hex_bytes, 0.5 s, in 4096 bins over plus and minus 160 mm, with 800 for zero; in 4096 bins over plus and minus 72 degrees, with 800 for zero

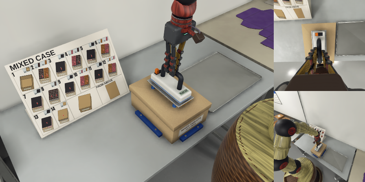R 124 539 684, -4 100 1, 79 3 61, 17. Base. Camera 778, -1 69 72, 100 1 0

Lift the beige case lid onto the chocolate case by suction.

8067FC8C77D27DD7FEEDB800800800
